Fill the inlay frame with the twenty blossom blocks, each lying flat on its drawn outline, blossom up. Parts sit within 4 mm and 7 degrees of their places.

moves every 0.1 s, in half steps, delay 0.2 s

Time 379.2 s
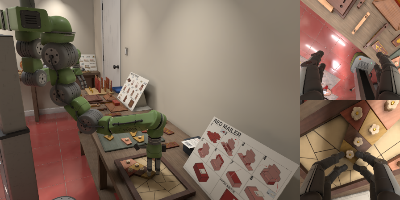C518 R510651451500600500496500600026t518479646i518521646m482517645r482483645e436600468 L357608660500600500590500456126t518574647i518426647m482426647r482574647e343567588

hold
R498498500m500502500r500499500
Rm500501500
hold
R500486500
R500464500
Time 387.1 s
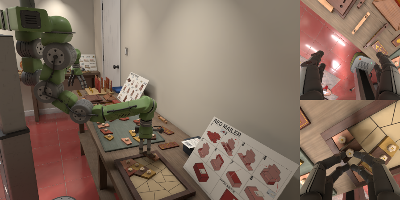C518 R500645481499600500500501400016t518484646i518516646m482509644r482491644e424591477 L357608660500600500590500456126t518574647i518426647m482426647r482574647e343567588

hold
R500508498
R500518498
R500520498
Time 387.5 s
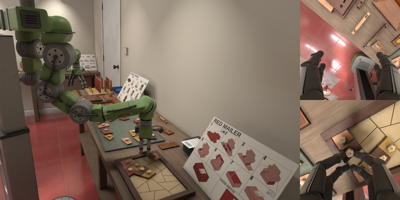C518 R500646481500600500500500400016t518484646i518516646m482509644r482491644e423592477 L357608660500600500590500456126t518574647i518426647m482426647r482574647e343567588

R498518500
R498514500
R500512500
R500508500
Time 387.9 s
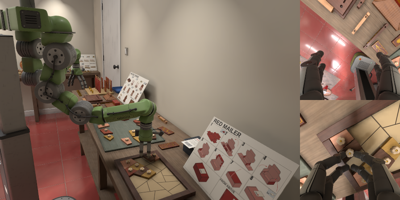C518 R500650481500600500500500400016t518484646i518516646m482509644r482491644e423593477 L357608660500600500590500456126t518574647i518426647m482426647r482574647e343567588

R500506502
hold
hold
hold
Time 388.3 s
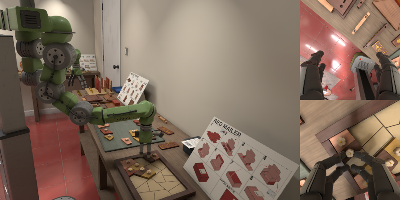C518 R500651482500600500500500400016t518484646i518516646m482509644r482491644e423594477 L357608660500600500590500456126t518574647i518426647m482426647r482574647e343567588

hold
hold
R496500498
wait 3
R500498500
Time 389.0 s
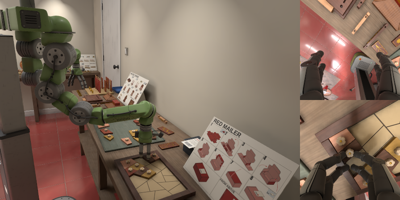C518 R500651482500600500500500400016t518484646i518516646m482509644r482491644e423594477 L357608660500600500590500456126t518574647i518426647m482426647r482574647e343567588

Rt500504499i500495499
Rt500501500i500498500
Rt500499500i500501500m500501500r500499500
Rt500498500m500502500r500498500
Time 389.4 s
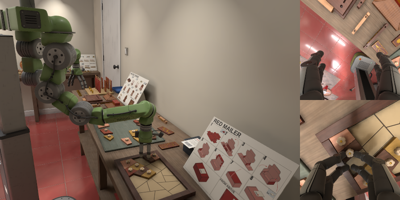C518 R500651482500600500500500400016t518484647i518516646m482509644r482491644e423594477 L357608660500600500590500456126t518574647i518426647m482426647r482574647e343567588

Ri500502499m500503500r500497500
Rt500498499i500503499m500503500r500497500
Rt500496500i500505500m500507501r500493501
Ri500504501m500508502r500492502
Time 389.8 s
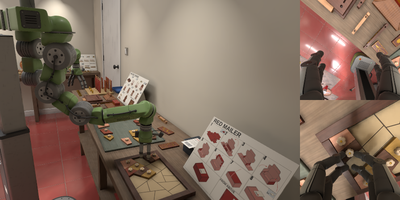C518 R500651482500600500500500400020t518482647i518518646m482511644r482489644e423594477 L357608660500600500590500456126t518574647i518426647m482426647r482574647e343567588

Ri500502501m500508502r500492502
Rm500506501r500494501
hold
hold
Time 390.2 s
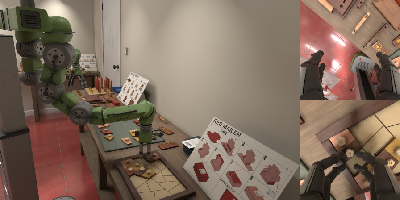C518 R500651482500600500500500400027t518478647i518522647m482520646r482480646e423594477 L357608660500600500590500456126t518574647i518426647m482426647r482574647e343567588

hold
R500476498
R498456502t500498500i500502500m500502500r500498500
R485456519502502500500
R468468541500506502500
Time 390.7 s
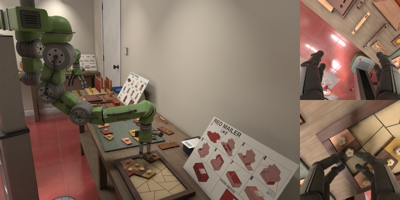C518 R500648482501600500500500400027t518478647i518522647m482521646r482479646e423592477 L357608660500600500590500456126t518574647i518426647m482426647r482574647e343567588

R451482568500510502500
R439494590500512500500
R434498596500512500500
R432500598502512502500
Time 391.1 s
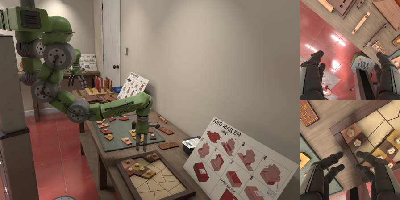C518 R492642493500600500494500400031t518476647i518524647m482523646r482477646e416592479 L357608660500600500590500456126t518574647i518426647m482426647r482574647e343567588

R432502598502512502500
R435506594502512500500
R441512584502512502500
R449518572502510502500
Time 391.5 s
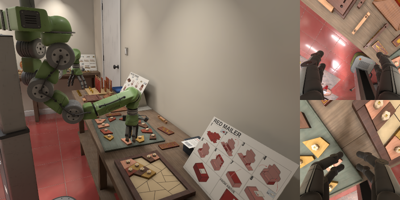C518 R476643517501600499484499401031t518476647i518524647m482523646r482477646e410594479 L357609660500600500590500456126t518574647i518426647m482426647r482574647e343567588

R464520551502508502500
R479518531
R489512514
R498504502
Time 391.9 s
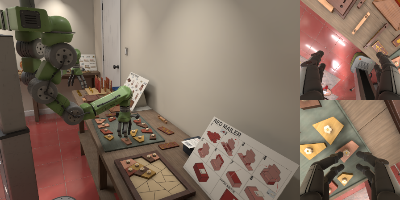C518 R467647529500600499479499402031t518476647i518524647m482523646r482477646e410596480 L357609660500600500590500456126t518574647i518426647m482426647r482574647e343567588

hold
hold
R500510498
R502520498
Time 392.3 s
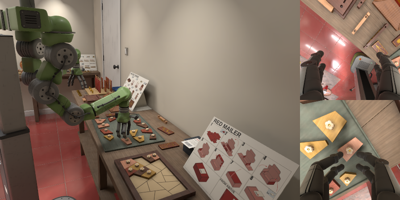C518 R467647530500600500479500402031t518476647i518524647m482523646r482477646e409597480 L357609660500600500590500456126t518574647i518426647m482426647r482574647e343567588

R502522498
R502518498t500503500i500497500m500498500r500502500
R500512498502500498500t500509500i500492500m500492500r500508500
R500506498t500502500i500498500m500498500r500501500
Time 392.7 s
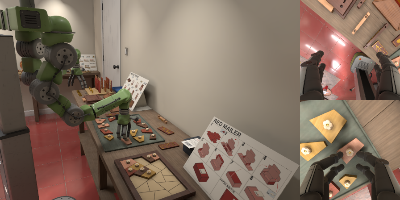C518 R468652530499600500479499402031t518477647i518524647m482523646r482477646e410598480 L357609660500600500590500456126t518574647i518426647m482426647r482574647e343567588

Rt500505498i500492498m500493498r500507498
Rt500503500i500497500m500497500r500502500
R498500498i500496500m500496500r500504500
Rt500498501i500502501m500498501r500502501
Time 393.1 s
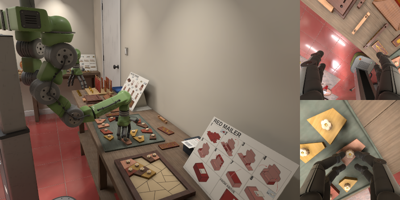C518 R468653530500600500479500402019t518482646i518518646m482518646r482482645e409599480 L357609660500600500590500456126t518574647i518426647m482426647r482574647e343567588

Rm500497501r500503501
Rt500504499i500496499m500498500r500502500
Rt500508498i500491497m500495498r500505498
hold
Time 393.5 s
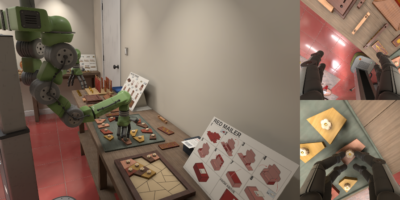C518 R468653530500600500479500402018t518483647i518517647m482514647r482486646e409599480 L357609660500600500590500456126t518574647i518426647m482426647r482574647e343567588

R500494498t500506498i500491497m500495498r500504498
R500476498
R502456494500502500500
R515452477500510500500
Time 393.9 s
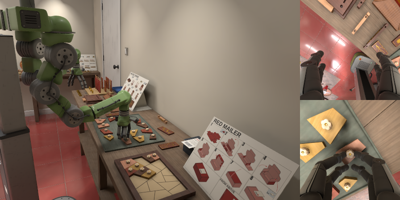C518 R468649530500600500478500402016t518485647i518517646m482509644r482490644e409598480 L357609660500600500590500456126t518574647i518426647m482426647r482574647e343567588

R532460453500520500500
R553476424500532500500
R566492402498542502500
R572498395498546502500
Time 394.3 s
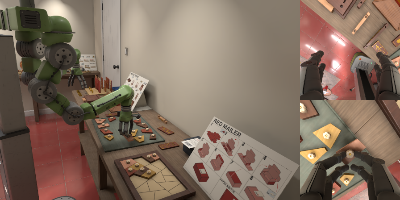C518 R475642520501600501465501407016t518485647i518517646m482508644r482490644e410595480 L357609660500600500590500456126t518574647i518426647m482426647r482574647e343567588

R574500393498546500500
R574500391498546498500
R574500393498546498500
R574500393498546498500
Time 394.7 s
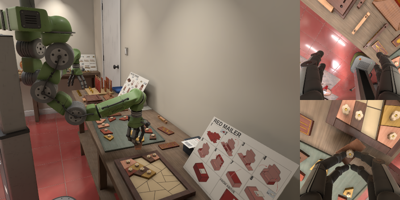C518 R491642498499600501435500424016t518485647i518517646m482508644r482490644e417595479 L357609660500600500590500456126t518574647i518426647m482426647r482574647e343567588

R574500393498546500500
R574498393498548500500
R574498393498548498500
R574498391498546498500
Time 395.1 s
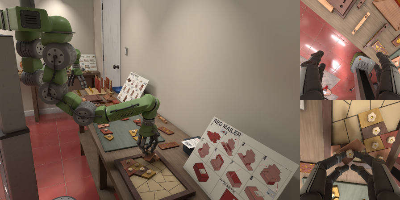C518 R509642472499600501411499455016t518485647i518517646m482508644r482490644e432593475 L357608660500600500590500456126t518574647i518426647m482426647r482574647e343567588

R574498393498546498500
R574498393498546498500
R572500397498546498500
R565504406498542498500
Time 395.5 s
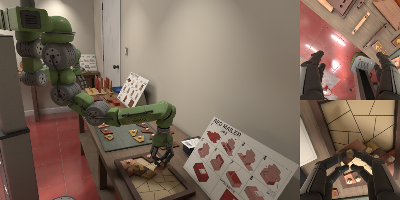C518 R525643449499600501401499488016t518485647i518517646m482508644r482490644e449588467 L357608660500600500590500456126t518574647i518426647m482426647r482574647e343567588

R555508422498534498500
R538508445498524496500
R523506467498516496500
R509504486
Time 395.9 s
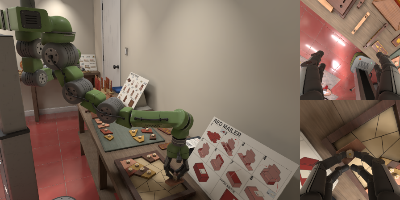C518 R535645435499600501400499510016t518485647i518517646m482508644r482490644e462580457 L358608660500600500590500456126t518574647i518426647m482426647r482574647e343567588

R502498496
hold
hold
hold
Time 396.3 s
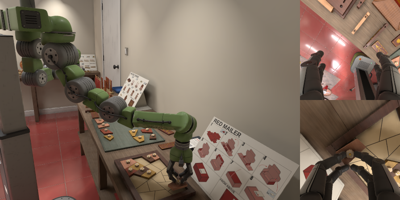C518 R537645433500600500401500513016t518485647i518517646m482508644r482490644e463579456 L358608660500600500590500456126t518574647i518426647m482426647r482574647e343567588

hold
R498506500500496500500
R498514500500494500500
R498518500
R498516500
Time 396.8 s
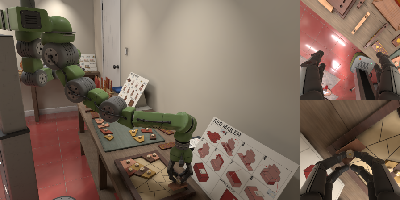C518 R537647433500600500401500511016t518485647i518517646m482508644r482490644e464579456 L358608660500600500590500456126t518574647i518426647m482426647r482574647e343567588

R498514500
R500510500
R500508500
R500504498
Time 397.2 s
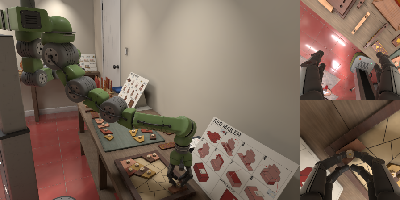C518 R537650433500600500401500510016t518485647i518517646m482508644r482490644e464579456 L358608660500600500590500456126t518574647i518426647m482426647r482574647e343567588

hold
hold
hold
hold
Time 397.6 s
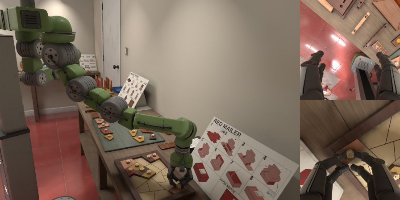C518 R537651433500600500401500510016t518485646i518517646m482508644r482490644e465579456 L358608660500600500590500456126t518574647i518426647m482426647r482574647e343567588

R498500500t500503499i500496499
Rt500499500i500499500
Ri500501500m500501500r500499500
Rt500498500i500502500m500502500r500498500
Rt500498500i500502500m500503500r500497500
R498498500t500497500i500503500m500504500r500496500
Rt500495500i500506500m500509501r500493501
Ri500506500m500509502r500492502
Ri500504500m500508502r500493502
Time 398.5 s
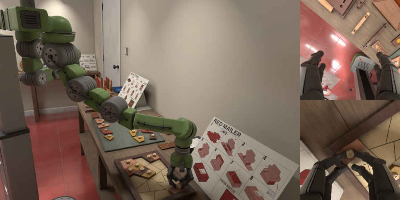C518 R537652433500600500401500510026t518479647i518521646m482515645r482485645e465579456 L358608660500600500590500456126t518574647i518426647m482426647r482574647e343567588

Ri500501500m500505501
Rm500503501
hold
Rr500499500
hold
